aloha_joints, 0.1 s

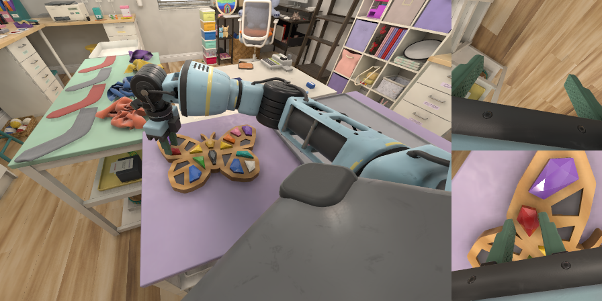R joints 112 30 -74 80 -101 99 13, 603 -190 49, 1 0 -100, 57 -82 0, 33. L joints 15 126 40 110 128 -94 39, 414 335 286, 0 0 -100, 0 100 0, 110. Torso joints 330. Base. Head -43 46. Camera 198 -55 431, 51 -47 -72, -68 -73 0
[0.261, 2.199, 0.698, 1.918, 2.239, -1.632, 0.683, 1.00, 1.952, 0.530, -1.293, 1.399, -1.763, 1.720, 0.228, 0.30, 0.330, 0.000, 0.000, 0.000, -0.749, 0.800]

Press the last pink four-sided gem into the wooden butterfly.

[0.261, 2.199, 0.698, 1.918, 2.239, -1.632, 0.684, 1.00, 1.975, 0.543, -1.280, 1.414, -1.743, 1.751, 0.231, 0.30, 0.330, 0.000, 0.000, 0.000, -0.747, 0.800]
